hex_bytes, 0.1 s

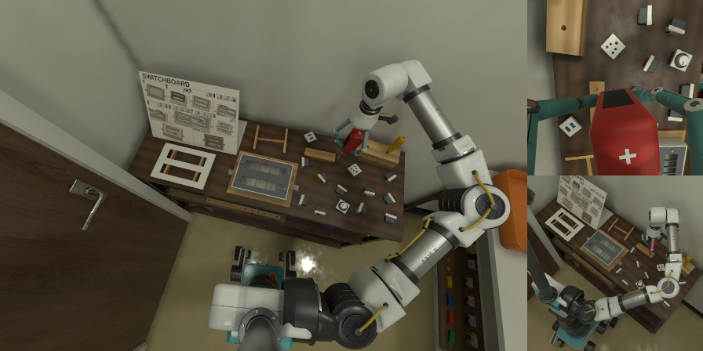R 306 741 405, 2 100 -5, -68 -2 -73, 38, tips 0 -27 197, 28 12 199, -13 13 196. Base. Camera 953, 0 93 36, 100 1 0

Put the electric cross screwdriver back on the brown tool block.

8466A77F47F881F8CBDE8800800800800800800800800800800800800
